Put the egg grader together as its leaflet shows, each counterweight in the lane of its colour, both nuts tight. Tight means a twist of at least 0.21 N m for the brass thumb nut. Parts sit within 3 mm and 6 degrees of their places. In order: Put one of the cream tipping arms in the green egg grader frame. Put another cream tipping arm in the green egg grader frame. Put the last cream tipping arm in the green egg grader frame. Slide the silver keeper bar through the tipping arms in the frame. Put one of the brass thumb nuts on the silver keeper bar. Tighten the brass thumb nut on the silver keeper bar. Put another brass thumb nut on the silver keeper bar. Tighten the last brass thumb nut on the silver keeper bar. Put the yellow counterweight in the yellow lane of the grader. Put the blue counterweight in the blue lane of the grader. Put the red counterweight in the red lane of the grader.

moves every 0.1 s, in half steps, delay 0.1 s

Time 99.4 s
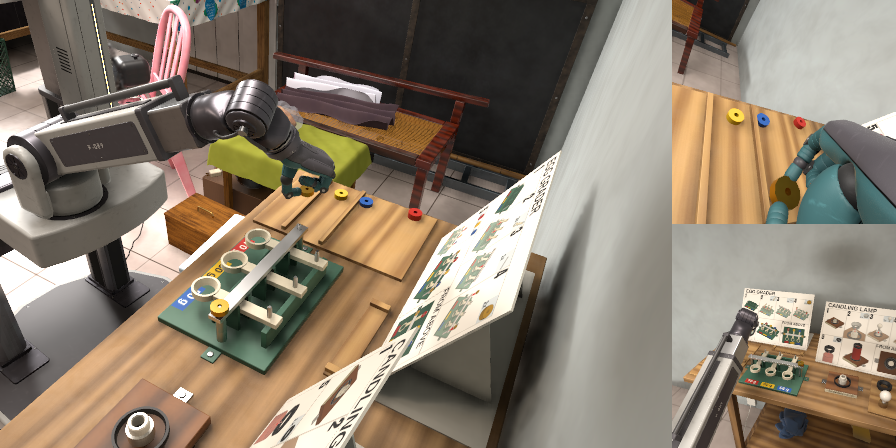C538 R504639443500600502592500540005t518529605i518565605m507533570r492528565l483531556e460599437

R494510436498514501500
R497512465498508501500
R499506486
hold
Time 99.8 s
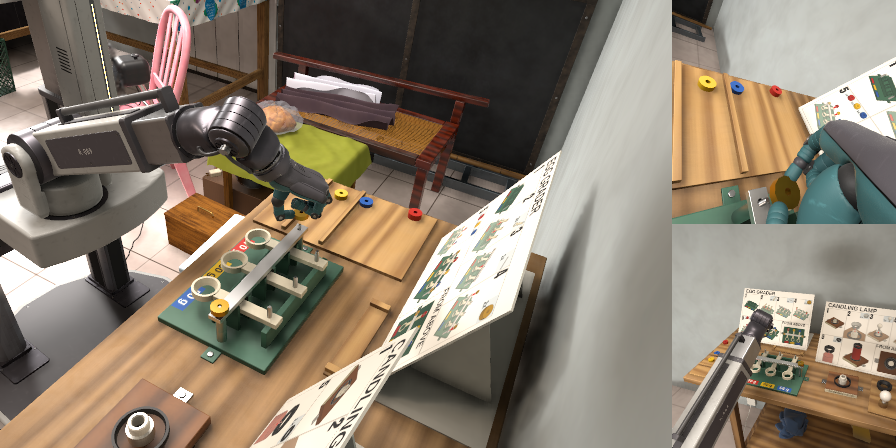C538 R503641431499600501595500531005t518529605i518565605m507533570r492528565l483531556e458600431

hold
hold
R499510503498500501500
R498518507497500503500
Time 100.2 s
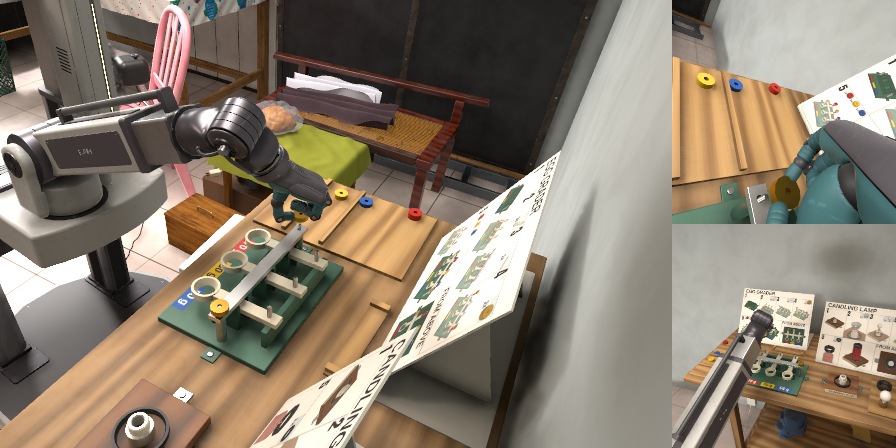C538 R503641432499600500595501531005t518529605i518565605m507533570r492528565l483531556e458601431

R498518507
R501514504
R502512499
R501510497
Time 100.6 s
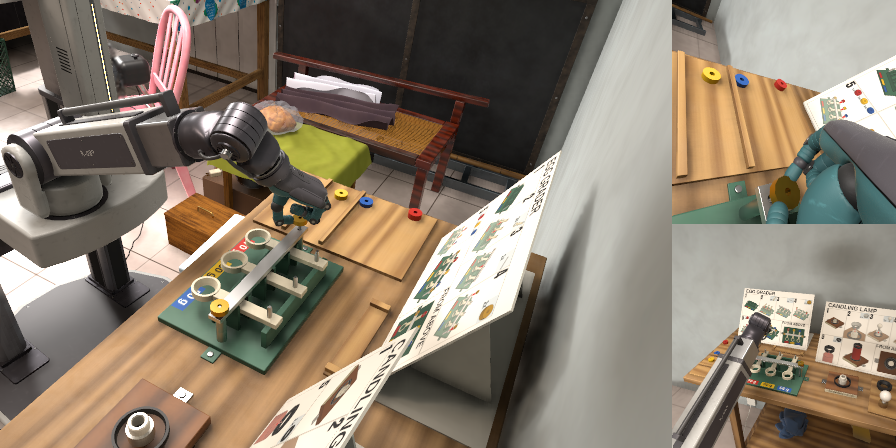C538 R503645433498600499595502531005t518529605i518565605m507533570r492528565l483531556e459603433

R499506498
hold
Rt499507496i501493497r500501498
hold
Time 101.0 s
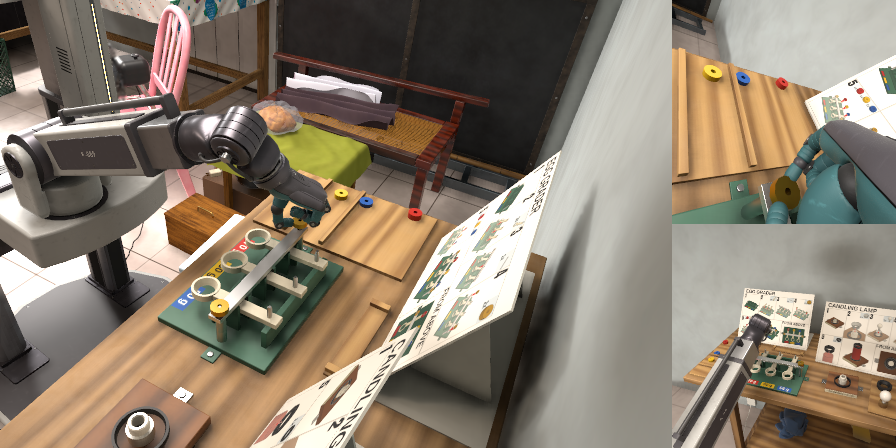C538 R503645433498600499595502531005t518529605i518565605m507533570r492528565l483531556e458604433

hold
R501502497
R501504497
R501504497
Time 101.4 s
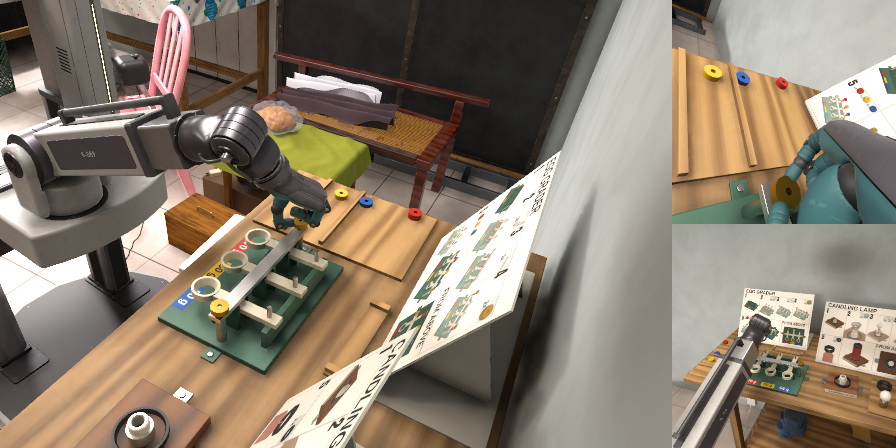C538 R503646433498600499595502531005t517529604i518565605m507533570r493529564l483531556e458604433

R501504497500506500500
R499504498500540500500
R499502498500576500500
R500502500497596499500
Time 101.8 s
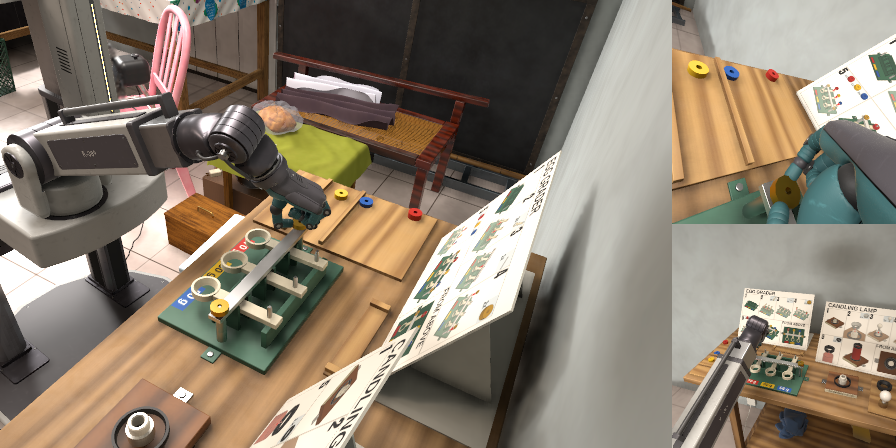C538 R502646433497600500600503505005t517529604i518565605m507533570r493529564l483531556e456605439

R500502500497600499500
R500502500497600499500
R500502500497600499500
R502502499496600500500
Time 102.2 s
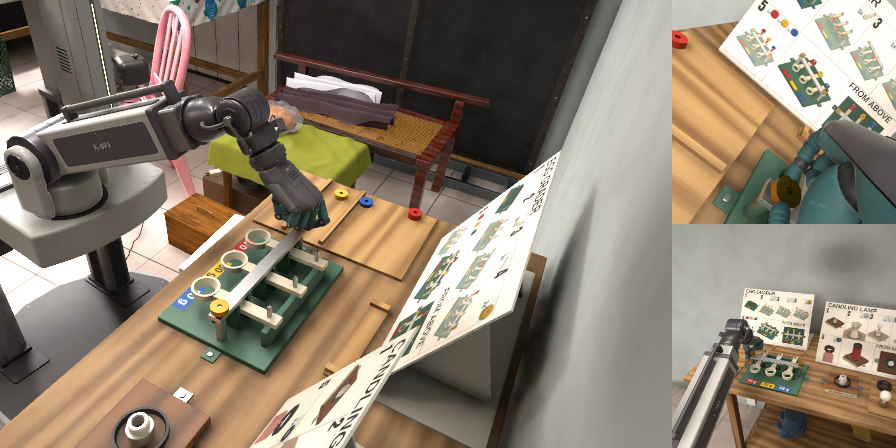C538 R502646433498600500579502438005t517529604i518566605m507533570r493529564l483531556e457606455

R502500499496594500500
R502500499497562499500
hold
hold
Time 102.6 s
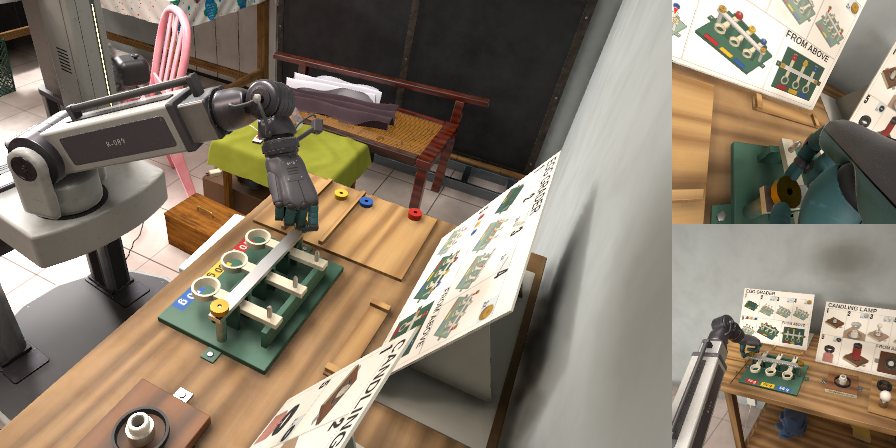C538 R502646433499600499544500410005t516529604i518566605m507533570r493529564l483531556e464606463

hold
Rt501503499i501496499r500500499
Rt500500501i500499500r500500499
Rt500499500i500501500r499500500
Rr499500500
Rt500498500i500501500r500500499
Rt500498500i500501500r500500499
Rt499494500i499505500m500500501r500500501l500500501
Rt500493501i499509499m500501508r499501505l499500505
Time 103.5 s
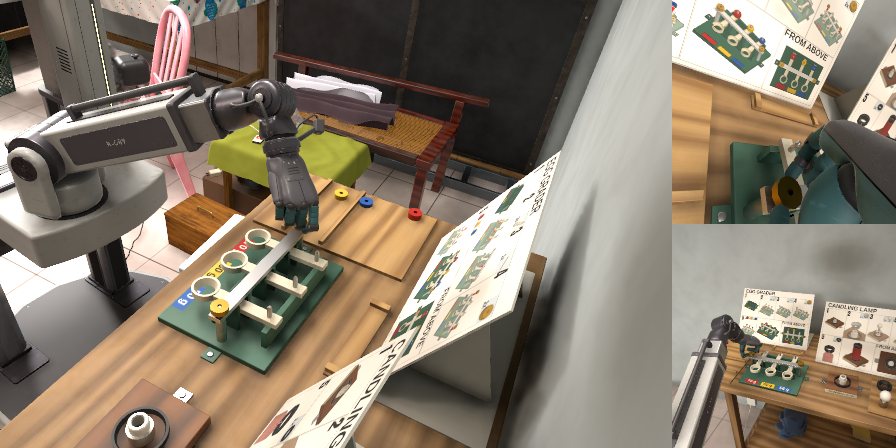C538 R502646433499600499544500410010t516526604i517569606m507533570r492529565l483531556e465606463

Rt500491502i499510499m499502509r499501506l500499507
Rt499489505i498510504m499502509l500501509
Rt499488509i498510509m499502508r500502508l500501505
Rt499488513i499511514m500502507l500501503
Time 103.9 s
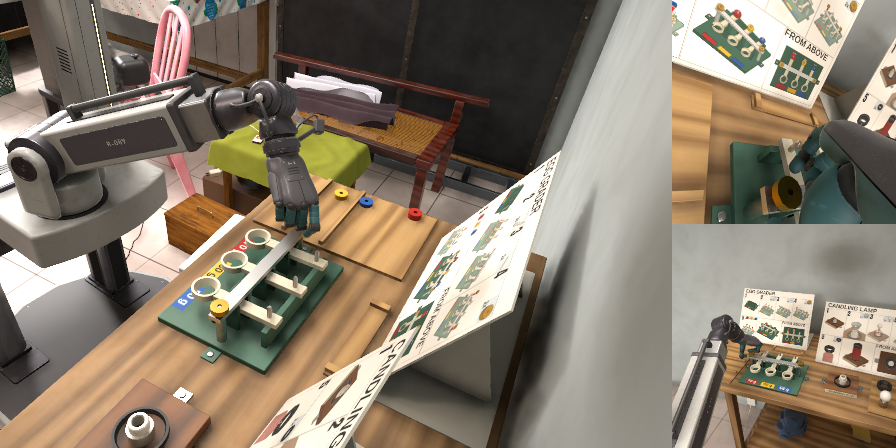C538 R502646433498600499544500410030t515513610i515582610m506535581r492530573l482531564e465606463

Rt500491512i500511512m500501505r500501503l500501502
Rt501494507i501507507m500501503r499501502l500501505
Rt501496503l500501505
Rr500500502l500501502
